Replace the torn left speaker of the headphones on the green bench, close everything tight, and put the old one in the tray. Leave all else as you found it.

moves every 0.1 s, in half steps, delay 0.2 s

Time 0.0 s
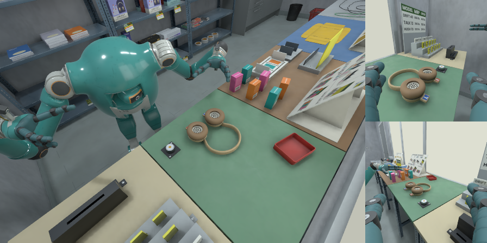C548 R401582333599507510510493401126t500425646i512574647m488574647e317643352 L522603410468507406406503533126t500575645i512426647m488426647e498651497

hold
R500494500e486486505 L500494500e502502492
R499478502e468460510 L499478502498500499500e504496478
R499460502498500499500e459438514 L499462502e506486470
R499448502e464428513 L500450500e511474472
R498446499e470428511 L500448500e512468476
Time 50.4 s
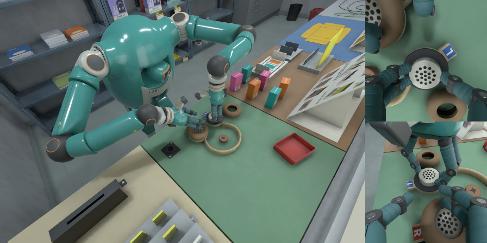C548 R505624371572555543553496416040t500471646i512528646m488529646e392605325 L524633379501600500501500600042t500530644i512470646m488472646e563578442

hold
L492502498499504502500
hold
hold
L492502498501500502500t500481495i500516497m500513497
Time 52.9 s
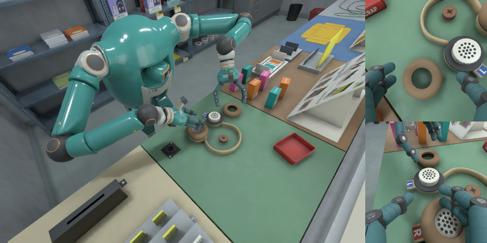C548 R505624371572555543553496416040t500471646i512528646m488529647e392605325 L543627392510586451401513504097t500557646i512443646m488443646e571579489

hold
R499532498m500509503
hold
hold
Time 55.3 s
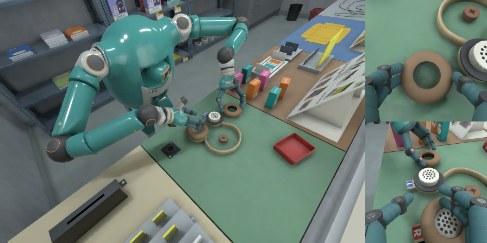C548 R505624371572555543554496416040t500471646i512528646m488528647e392605325 L546637393512581443402500480077t500549646i512457646m488454646e570585494

L501500498t500468494i500524496m500527496
L501488498t500472496i500521497m500524497
L499464496t500476497i500519498m500522498
L497440495502504501500t500479498i500512499
L485442488502514501500t500482498i500509499m500519498
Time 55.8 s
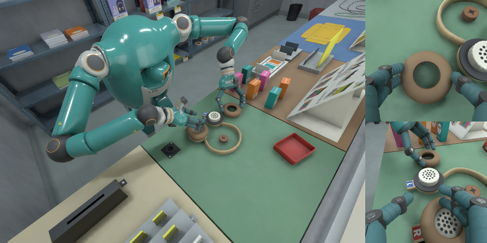C548 R505624371572555543554496416040t500471646i512528646m488528647e392605325 L546636393512582443402500480073t500547645i512461646m488454646e570585494

L465464474502526501500t500485499i500507499m500518498
Rm500508502 L453488467504534501500t500486500i500506500m500517499
L449498466502536501500t500487500e503506455
L449502466500538500500i500505500
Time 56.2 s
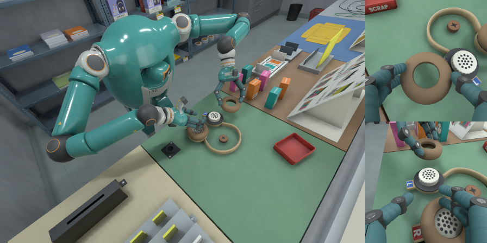C548 R505624371572555543553496416040t500471646i512528646m488528647e392605325 L541625390506582443400500491073t500547645i512461646m488454647e571580490

L449502464498538501500m500516499
Rm500508503 L455504468498534501500i500504500
L463510474498526501500
L476512481498518501500
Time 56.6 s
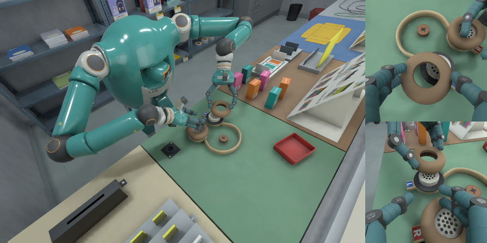C548 R505624371572555543554496416040t500471646i512528646m488529646e392605325 L531624384492583444401500515073t500548646i512462647m488454647e572582481

hold
L501502498500502500500
hold
hold
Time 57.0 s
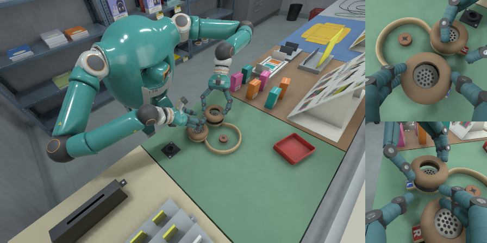C548 R505624371572555543554496416040t500471646i512528646m488528646e392605325 L524626379481581445405500532073t500548646i512461647m488454647e571585476

L502510499
L504520499
L504524499
Rm500507504 L502524499
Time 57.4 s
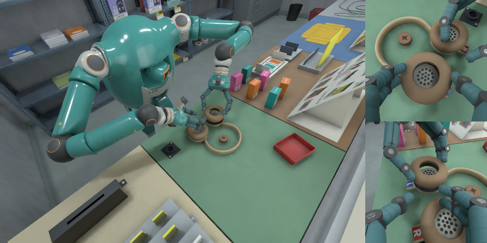C548 R505624371572555543554496416040t500471646i512528646m488528646e392605325 L524627380481582445405500532073t500548646i512461647m488454647e571585477

L502524499
L501528498
L502534499t500488499m500515499
L502540501t500489499i500507499m500514499
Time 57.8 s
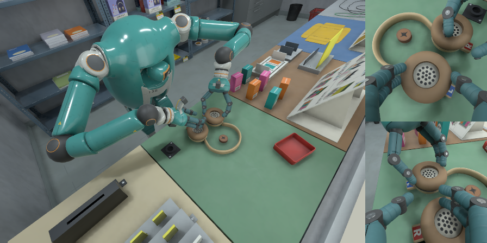C548 R505624371572555543553496416040t500471646i512528646m488529647e392605325 L524630380482581444405501532073t500548646i512461647m488454647e571587477

L502542501i500507500
Rm500506502 L502538501t500489500i500506500m500512500
L500528500t500490500i500505501
L500516500t500491500i500504501m500510500
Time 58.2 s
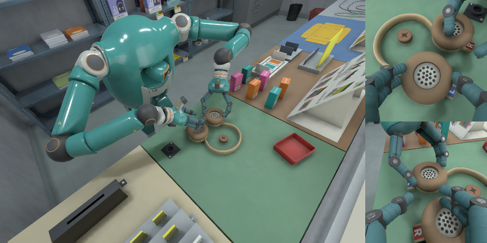C548 R504624371572555542553495416040t500471646i512528646m488529647e392605325 L524631380483580442406504533074t500549645i512462645m488455646e571588478

L501504498t500492500i500503501
Rm500506502 L501496498
L501496498m500510500
L501496498t500493500
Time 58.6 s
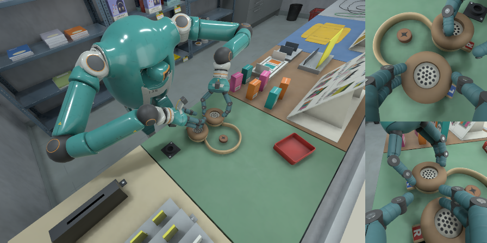C548 R505624371572555543553496416040t500471646i512528646m488528647e392605324 L524630380483581444405503532074t500549645i512462646m488455646e571588477

hold
Rm500506503
L502500499t500494500m500508500
R498526499 L502504499t500498500i500501500m500503500
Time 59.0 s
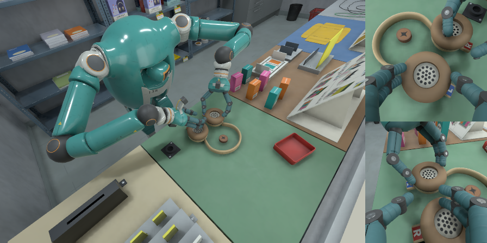C548 R505624371572555543554496416040t500471646i512528646m488528646e392605324 L524630380482582445405501532073t500548645i512461646m488455646e571587477

R498520499 L501506498t500501500i500499500m500499500
R500512500 Lt500502500i500497500m500497500
R501506498 Lt500503500i500496500m500496500
R501500498 Lt500504500i500494500m500496500
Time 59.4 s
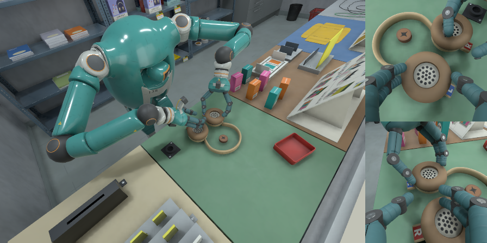C548 R505624371571556543554497416040t500471646i512528646m488529647e392605324 L524630380482581445405501532075t500550645i512461646m488454646e571587477

R501490498m500505501 L502502499t500511500i500479500m500489500
R501472498m500504500 L502482499t500513500i500471499m500487500
R492452498499500504500m500498498 L502460494504498501500t500497500i500504500m500507500
R470442494495500511500m500495498e494440484 L504464478515492500500t500480500i500510500
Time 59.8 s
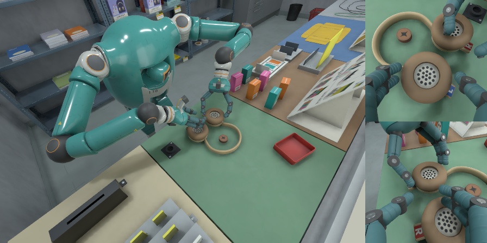C548 R505622371569558543553500415042t500471646i512528646m488533649e393604324 L524629380481582445405500532094t500558645i512448647m488445646e571587477

R449440489491500518500 L506480460527486501500t500481500m500512500
R434436483486500523500 L507492450533482500500t500490500i500511500m500512500
R430438482485500527500 L507500448533480500500t500499500i500512500m500512500
R439446486488498524500 L508502446532480498500i500512500m500512500
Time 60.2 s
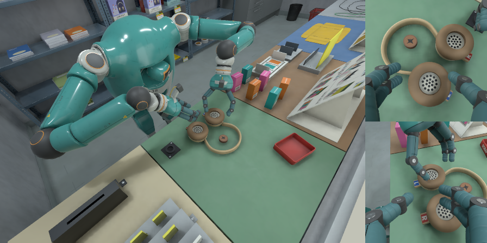C548 R497610369564566540553500415040t500471646i512528646m488529647e392592321 L525623374485588455403496525073t500543646i512452647m488454646e571583468

R455462490491498518500 L510502447532478496500t500497500i500505500m500505500
R475482493 L510502447533478494500t500492500i500505500m500505500
L507504448531478493500t500497500
L505510456526482494500t500485498i500514498m500513498
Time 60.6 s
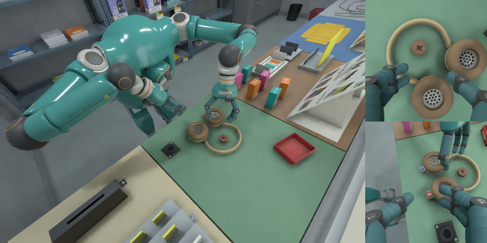C548 R485600366552579533553500415040t500471646i512528646m488529647e388578319 L528623363492597476401493508060t500542646i512464647m488466647e565579447

R502502501500500500500 L507516467520486495500t500495500i500503500m500501500
L507520475514490495500t500496500i500503500m500501500
L505522481510492494500t500502501i500496501m500495501
L503524482509492496500t500501500i500497500
